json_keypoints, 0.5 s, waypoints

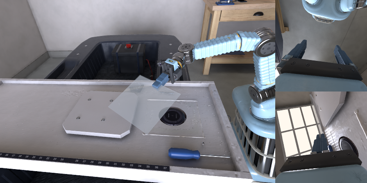R 329 -783 888, 76 -58 -29, -25 15 -96, 2. L 311 -32 961, 0 0 -100, 0 100 0, 94. Camera 925 -758 1298, -80 -14 -59, -13 99 -7
{"right": {"points": [237.5, -713.4, 922.6, 331.8, -784.5, 898.7, 326.3, -781.0, 877.2]}, "left": {"points": [311.4, -32.0, 1081.4, 311.2, 25.2, 961.5, 311.1, -88.8, 961.4]}}

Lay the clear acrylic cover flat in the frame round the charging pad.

{"right": {"points": [201.2, -718.7, 931.0, 317.5, -723.6, 900.1, 310.7, -723.4, 881.3]}, "left": {"points": [311.3, -31.7, 1081.4, 311.2, 25.3, 961.5, 311.2, -88.7, 961.4]}}
